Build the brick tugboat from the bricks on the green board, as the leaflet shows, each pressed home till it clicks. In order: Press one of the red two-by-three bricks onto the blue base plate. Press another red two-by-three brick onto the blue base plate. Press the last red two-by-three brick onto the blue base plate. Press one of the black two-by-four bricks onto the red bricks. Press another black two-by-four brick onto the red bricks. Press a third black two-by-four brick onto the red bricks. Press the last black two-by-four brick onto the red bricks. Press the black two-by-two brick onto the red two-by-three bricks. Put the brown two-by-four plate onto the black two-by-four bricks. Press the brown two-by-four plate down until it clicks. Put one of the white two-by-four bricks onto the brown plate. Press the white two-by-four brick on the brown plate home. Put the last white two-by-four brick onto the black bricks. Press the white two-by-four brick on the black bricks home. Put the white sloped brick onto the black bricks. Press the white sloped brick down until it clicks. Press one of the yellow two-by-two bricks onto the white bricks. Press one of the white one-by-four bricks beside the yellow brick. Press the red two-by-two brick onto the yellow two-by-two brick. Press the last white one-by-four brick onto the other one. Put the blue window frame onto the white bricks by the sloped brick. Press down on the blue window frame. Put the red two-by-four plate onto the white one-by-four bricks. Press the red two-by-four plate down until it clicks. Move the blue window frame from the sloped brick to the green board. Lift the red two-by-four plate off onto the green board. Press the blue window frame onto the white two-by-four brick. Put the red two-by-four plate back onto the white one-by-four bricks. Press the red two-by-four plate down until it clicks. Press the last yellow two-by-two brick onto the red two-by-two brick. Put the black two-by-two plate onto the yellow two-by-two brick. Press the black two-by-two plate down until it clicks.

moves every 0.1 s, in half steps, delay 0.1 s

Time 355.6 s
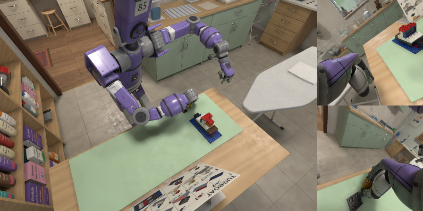C552 R546710414500600500541501591027t515523625i524565626m506566626r490541565e472673367 L602683437500600500447500585000t521456580i518455623m506457574r490460566e555628524

Rt503531489i498486495m499487494r500500497
Ri498484495m499486494r500500497
Rt503529490
Rr500500497
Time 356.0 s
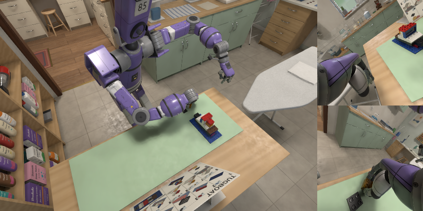C552 R546710414500600500541501591025t515525624i524565625m506566625r490541561e472673367 L602683437500600500447500585000t521456580i518455623m506457574r490460566e555628524

R500496500r500500497
R500478500
R503458495500502500500r500501497
R511440477500508500500
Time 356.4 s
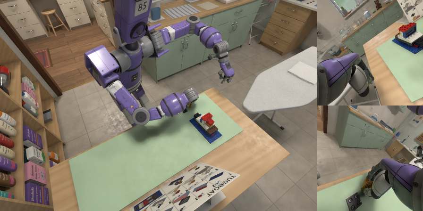C552 R547706414500600500542500591025t515525624i524565625m506566625r490541558e472672366 L602683437500600500447500585000t521456580i518455623m506457574r490460566e555628524

R518432457500514500500
R527428442500520500500r500501499
R532430435500524500500e508452473
R533434431500526500500
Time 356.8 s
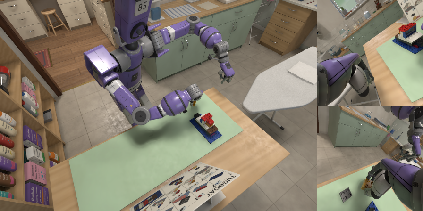C552 R552692403500600500553500585025t515525624i524565625m506566625r490542556e474664361 L602683437500600500447500585000t521456580i518455623m506457574r490460566e555627524

R534436426500528500500
R535446424500528500500
R538454417500530500500
R540466410500532500500
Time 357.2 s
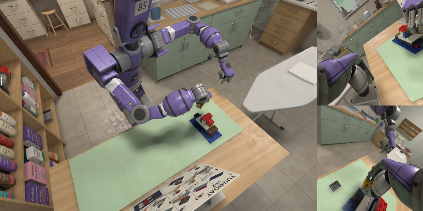C552 R559680387500600500569500572025t515525624i524565625m506566625r490543556e476655358 L602683437500600500447500585000t521456580i518455623m506457574r490460566e555627524

R541482412500532500500
R541492414500532500500
R539500421498530499500
R527512442498522499500
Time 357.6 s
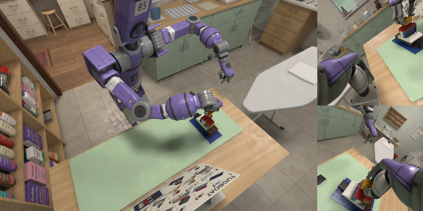C552 R567678370499600501583500555025t515525624i524565625m506566625r490543556e479649358 L602683437500600500447500585000t521456580i518455623m506457574r490460566e555627524

R515524468498512499500
R505520488
hold
hold
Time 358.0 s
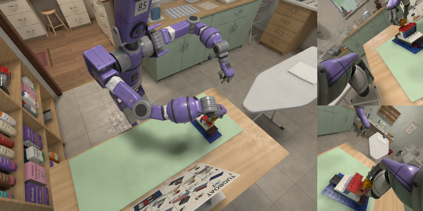C552 R569681366500600500586500551025t515525624i524565625m506566625r490543556e479649358 L602683437500600500447500585000t521456580i518455623m506457574r490460566e555627524

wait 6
R500500502
R499502504502502500500
R501506504
R501510504500500500500
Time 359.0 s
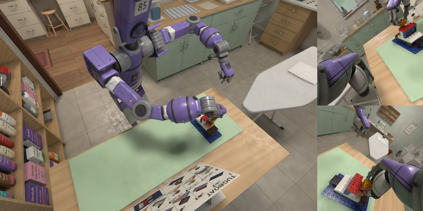C552 R569682366500600500587500550025t515525624i524565625m506566625r490543556e479650358 L602683437500600500447500585000t521456580i518455623m506457574r490460566e555627524

R503512503
R500512502
R499508502t504530490i497483495r500501500
R497504505
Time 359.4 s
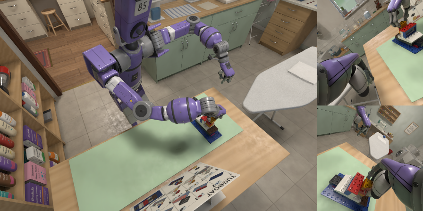C552 R569684367500600500586500550025t515525624i524565626m506566625r490543556e479651359 L602683437500600500447500585000t521456580i518455623m506457574r490460566e555627524

hold
R498502500
R495502497
R493502496
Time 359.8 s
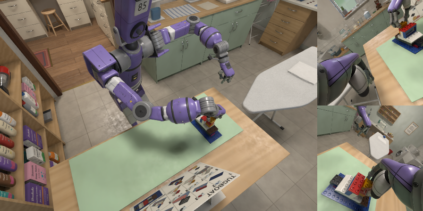C552 R569684367500600500586500550025t516525624i524565626m506566625r490544556e478651358 L602683437500600500447500585000t521456580i518455623m506457574r490460566e555627524

hold
hold
R500502500
R502504501
R502508501
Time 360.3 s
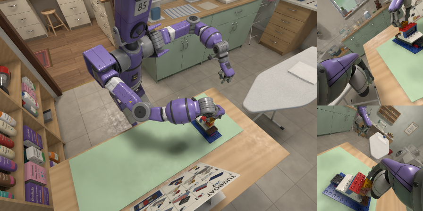C552 R568684367500600500586500550025t516525624i524565626m506566625r490544556e478652358 L602683437500600500447500585000t521456580i518455623m506457574r490460566e555627524

R502514501
R502520500
R502526500
hold
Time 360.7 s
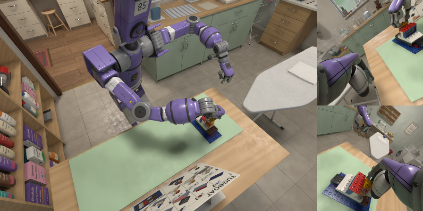C552 R568685367500600500586500550025t516524624i524565626m506565625r490544556e478652358 L601683437500600500447500585000t521456580i518455623m506457574r490460566e555627524

Rt503530490i498485495
R502512500
R502506500
R502504500
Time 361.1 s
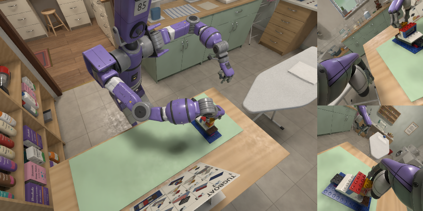C552 R569685367500600500586500550025t515524624i524564626m506565625r490544556e478652358 L601683437500600500447500585000t521456580i518455623m506457574r490460566e555627524

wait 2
Lt500499502i499495502
Lt500501516i498481505
Lt497517537i496462505
Lt495545540i498453500
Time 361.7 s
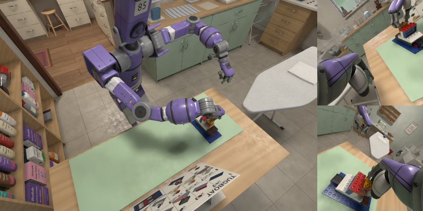C552 R569685367500600500586500550025t515524624i524564626m506565625r490544556e478652358 L601683437500600500447500585000t521456590i516443627m506457574r490460566e555627524

Lt496551525i500460496
Lt498538507i501474495
Lt499518498
hold
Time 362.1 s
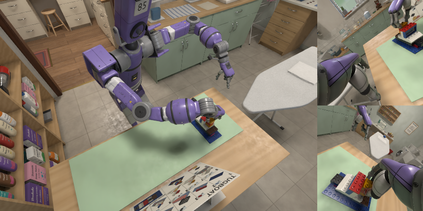C552 R569685367500600500586500550025t515524624i524564626m506565625r490544556e478652358 L601683437500600500447500585066t516508624i515397625m506457574r490460566e555627524

hold
Rt501516496i499492498m500493498 L486496493t500492501i500506501
R502502500t501500500i500499500m500499500 L469494483t500486501i500511501
Rt500499500i500501500m500501500 L443506468t500485498i500511501
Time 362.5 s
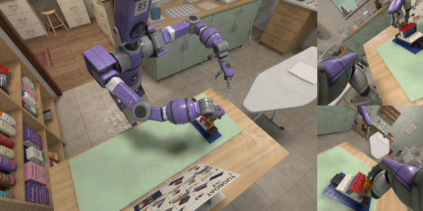C552 R569685367500600500586500550027t515523624i524565626m506566625r490544556e478652358 L598682436500600500447500585059t515504624i515401625m506457574r490460566e555627524

R500502500t500499500i500502500m500502500 L422526459t500487492i500512495
R500500500t500499500i500502500m500502500 L409536454t501487483i500514487
R500494500t500498500i500503500m500503500 L406538452t501490486i501513483
R500472500t500493500i500510500m500508500r500498504 L404540451500502500500t500496492i501509488
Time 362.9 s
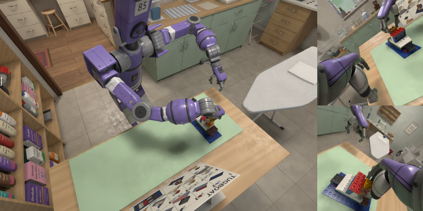C552 R569685367500600500586500550031t515521625i524567626m506568625r490544556e478652358 L584687428500600500447500585034t516487612i516418616m506457574r490460566e557627521

R491454496i500510500m500509500r500497506 L404540451t500496497i500503495
R461458483t500497500r500497507e467490465 L408538452t499500500i499499500
R427476468r500499505 L408540452t500495499i500503499m500500499r500500498
R402492458r500500504 L406538450t500499499i500501499m501500500r501500500
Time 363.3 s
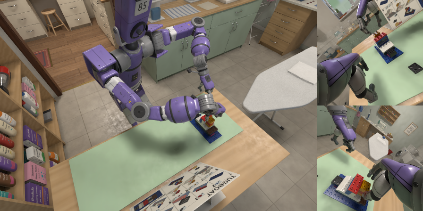C552 R564678365500600500586500550046t515515625i524577626m506577625r490540563e472651352 L565695418500600500448500585028t516483608i516423608m506457574r490460566e564626509

R395502455 L406538450t501496499i501504499m500500499r500500499
R393508456 L411536453t500500499i500500501m500500501r500500501e527518399
R393508456 L416536456t500501500e523518396
R395508455 L432528467i500499500
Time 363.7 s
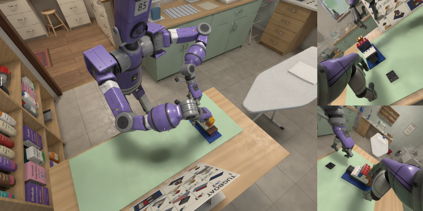C552 R542678356501600500586500550046t515516625i524577626m506577625r490540566e452657342 L546703408500600500448500585024t516481606i516426608m506457574r490460566e570630488

R393508456 L451520477
R391508456 L474510488
R391508456
R395508457
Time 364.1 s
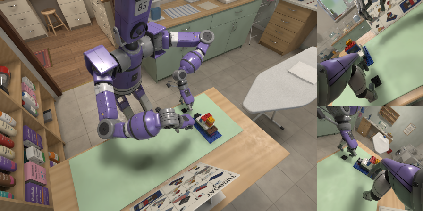C552 R521679347501600500586500550046t515516625i524577626m506577625r490540566e431659338 L537706404500600500448500585026t516482607i517425607m506457575r490460566e571632480

R404508459e404490494
R427516468
R454520480
R477518491
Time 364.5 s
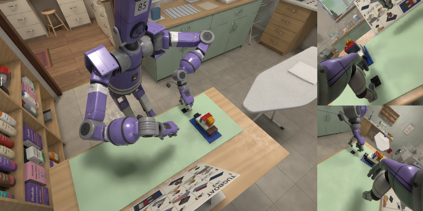C552 R504681340501600500586500550046t515516625i524577626m506577625r490540566e416658338 L537706404500600500448500585026t516482607i517425607m506457575r490460566e570632480

hold
hold
hold
L500514500500502500500
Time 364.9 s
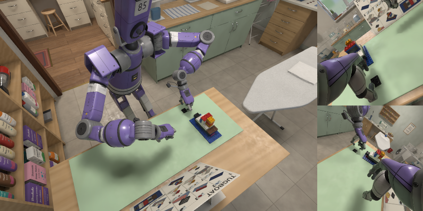C552 R502683339500600500586500550046t515516625i524577626m506577625r490540566e415658338 L538706404500600500448500585026t516482607i517425607m506457575r490460566e570632480

L498530500
L498542500
L498546500
L500540500
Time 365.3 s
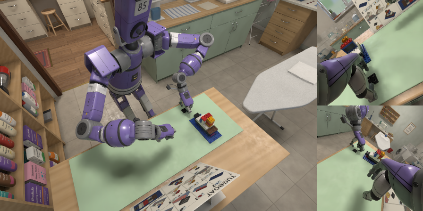C552 R502683339500600500586500550046t515516625i524577626m506577625r490540566e415658338 L537714404500600500449500586026t516482607i517425607m506457575r490460566e570637479

L500528500e499512494
L500514500e499504494
Le501498498
hold
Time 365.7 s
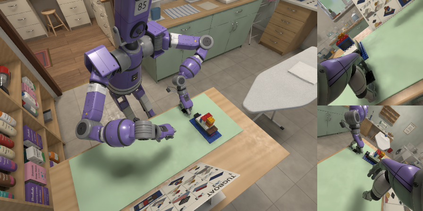C552 R502683339500600500586500550046t515516625i524577626m506577625r490540566e415658338 L537717404500600500448500586026t516482606i517425607m506457575r490460566e570639478

L500504502500500500500i499499501
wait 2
Lt501497500i500502501
Lt501495500i501504501
Li501505501
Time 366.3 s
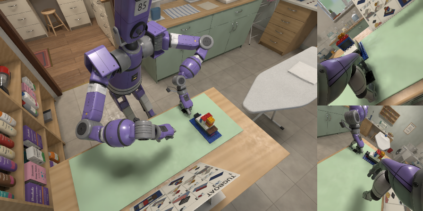C552 R502683339500600500586500550046t515516625i524577626m506577625r490540566e415659338 L537717404500600500449500586024t516481606i516426607m506457575r490460566e570639478

L499504502i500505500
Li500505500
Lt500499500i500504500
Lt500497500i500504501
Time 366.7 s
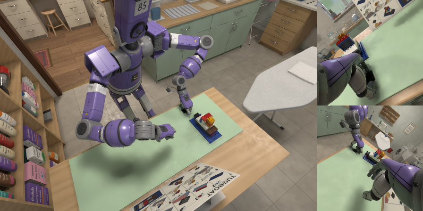C552 R502683339500600500586500550046t515516625i524577626m506577625r490540566e415659338 L537717404500600500448500586017t517477606i517432607m506457575r490460566e570639478

Lt500499500i500501500
Lt500496499i500504499m500500497r500500498
Lt501492498i502508497r500500497
Lt501491497m500500497r500500497
Lt501490497i502511496m500500497r500500497
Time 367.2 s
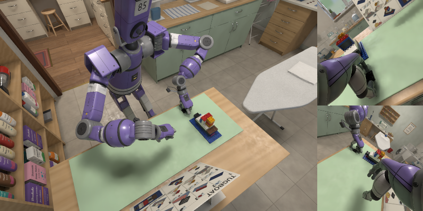C552 R502683339500600500586500550046t515516625i524577626m506577625r490540566e415658338 L537717404500600500448500586015t517475606i518433607m506456572r490460564e570639478

Lm500500497r500500497
Lm500500497r500500497
Lm500500497r500500497
hold
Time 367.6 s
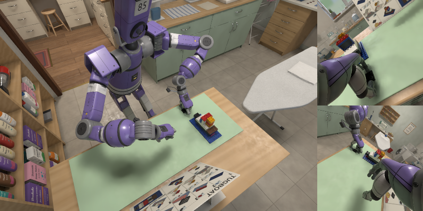C552 R502683339500600500586500550046t515516625i524577626m506577625r490540566e415658338 L537717404500600500449500586015t517475606i518433607m506456568r490460560e570639478

Lm500500497r500499497
hold
Lm500500497
Lm500499498r500499499
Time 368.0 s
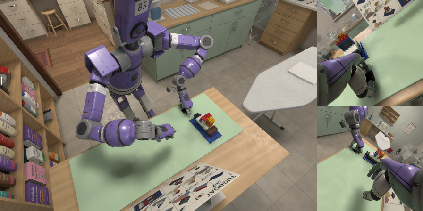C552 R502683339500600500586500550046t515516625i524577626m506577625r490540566e415659338 L537717404500600500449500586015t517475606i518433607m506456565r490459557e570639478

hold
hold
L500496500
L500488500
L500480500
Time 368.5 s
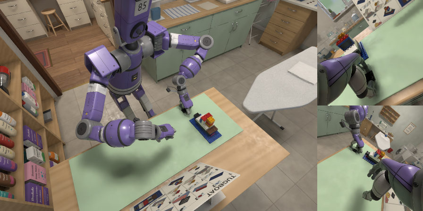C552 R502683339500600500586500550046t515516625i524577626m506577625r490540566e415659338 L537716404500600500449500586016t517475607i518433608m506455563r490458556e570638479

L500474498
L504464493
L511452485
L526438469e503454495
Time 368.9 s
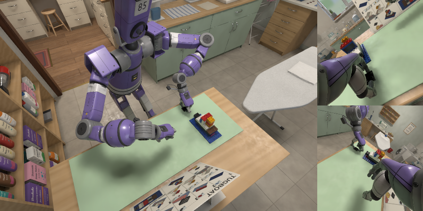C552 R502683339500600500586500550046t515516625i524577626m506577625r490540566e415658338 L538709403500600500448500586016t517475607i518433608m506455563r490458556e570634479

L537428456e502444489
L544420444500498500500
L546420442
L551424437
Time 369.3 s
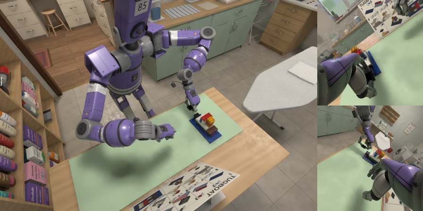C552 R502683339500600500586500550046t515516625i524577626m506577625r490540566e415658338 L548692391500600500448500585016t517475607i518433608m506455563r490458556e570623477

L554432434500498500500e495458470
L559446428e493464461
L562460424e493478454
L562474422e492488448
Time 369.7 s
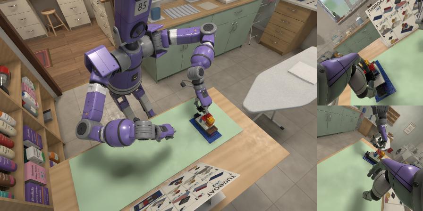C552 R502682339500600500586500550046t515516625i524577626m506577625r490540566e415658338 L559682378500600500447500585016t517475607i518433608m506455563r490458556e569616469

L557490429500498500500e491498447
L544500444
L526524471
L512520489
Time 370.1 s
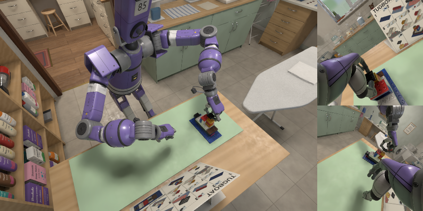C552 R502683339500600500586500550046t515516625i524577626m506577625r490540566e415658338 L567682366499600501447499585016t517475607i518433608m506455563r490458556e568617460

hold
hold
hold
hold
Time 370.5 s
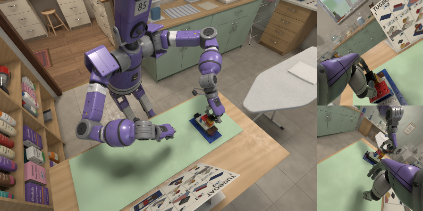C552 R502683339500600500586500550046t515516625i524577626m506577625r490540566e415658338 L568683366500600500446500584016t517475607i518433608m506455563r490458556e568618460

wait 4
L500506500
L499512502
L499512502
L499510502
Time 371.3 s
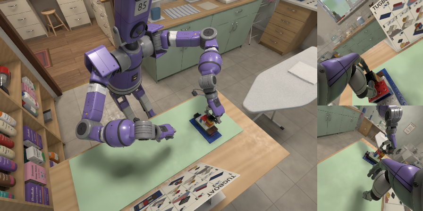C552 R502683339500600500586500550046t515516625i524577626m506577625r490540566e415658338 L568685366500600500446500584016t517475607i518433608m506455563r490458556e568619460

hold
L500504498
L501502496
L504502493
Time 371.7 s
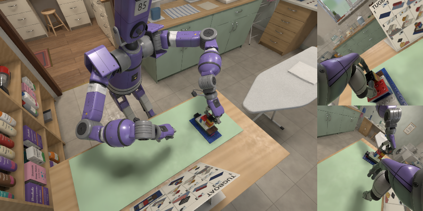C552 R502683339500600500586500550046t515516625i524577626m506577625r490540566e415658338 L568686366500600500446500584016t517475607i518433608m506455563r490458556e568619459

hold
L502502500
L499502504500500498500
L497502507
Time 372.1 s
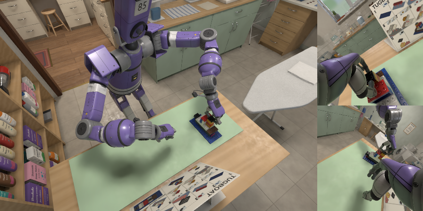C552 R502683339500600500586500550046t515516625i524577626m506577625r490540566e415658338 L568686366500600500446500584016t517475607i518433608m506455563r490458556e568619459

L499502504
L500502500
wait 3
R500500500
hold
hold
Lt500495498i500505498
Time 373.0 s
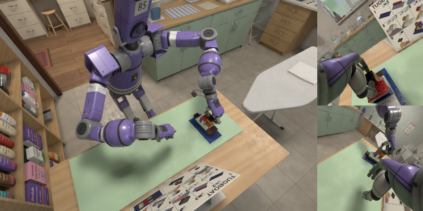C552 R502683339500600500586500550046t515516625i524577626m506577625r490540566e415658338 L568686366500600500446500584016t518475607i517433608m506455563r490458556e568619460

Lt501500500i500501500
Lt500501500i500499500
Lt500502500i500498500
L501502498t499503500i500498500
Lt500503500i500497500
Lt498506501i499494500m500501504r500501504
L500500500t499505500m500500506r500501505
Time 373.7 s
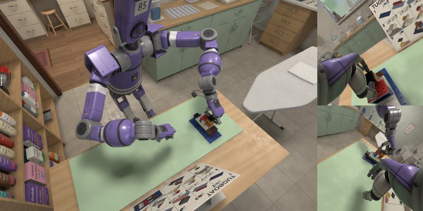C552 R502683339500600500586500550046t515516625i524577626m506577625r490540566e415658338 L568686366500600500446500584021t517479607i517430608m506455563r490458556e568619459

Lt499502499m500500506r500502506
Lm500500506r500501505
Lm500501505r500500504
Lt500499500r500500503
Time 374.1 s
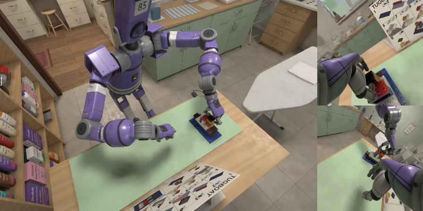C552 R502683339500600500586500550046t515516625i524577626m506577625r490540566e415658338 L568686366500600500446500584026t516482606i516425608m506456571r490460564e568619459

L500490500m500500502
L500474500
L500456500
L500444500e497472505
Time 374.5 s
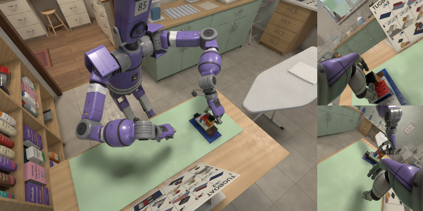C552 R502683339500600500586500550046t515516625i524577626m506577625r490540566e415658338 L568683366501600500446500584025t516481607i516425608m506456574r490460566e568618460

L500452500e497474505
L498474500e499486502
Le499492502
hold
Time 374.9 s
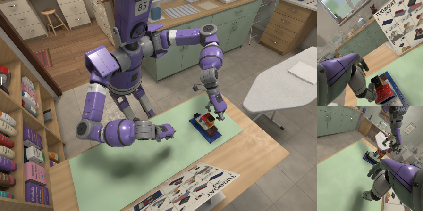C552 R502683339500600500586500550046t515516625i524577626m506577625r490540566e415659338 L568675366501600500446500584025t516481607i516425608m506456574r490460566e567614461

hold
hold
hold
hold
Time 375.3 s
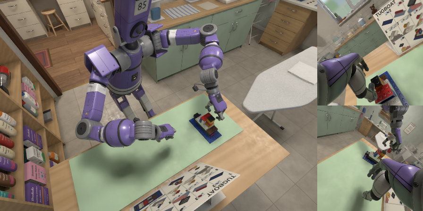C552 R502683339500600500586500550046t515516625i524577626m506577625r490540566e415658338 L568675366500600500446500584025t516481607i516425608m506456574r490460566e567614461

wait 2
Lt504498501i500497502m500500501
Lt526485504i500482507m499501515r500501507
Lt545465497i501458505m498471545r499492533
Lt546447483i505442490m497418543r495451553
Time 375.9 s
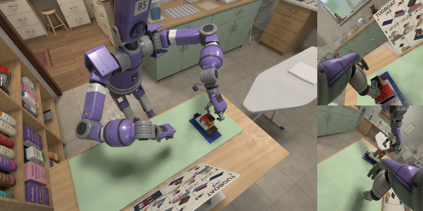C552 R502683339500600500586500550046t515516625i524577626m506577625r490540566e415658338 L568675366500600500446500584023t542467611i516404616m505455596r489461578e567614461

Lt524439469i508458487m499399513r494407531
Lt497447468i509478488m500425485r494409499
Lt486467480i506491492
Lt491488492i502499499m501494495r499484488
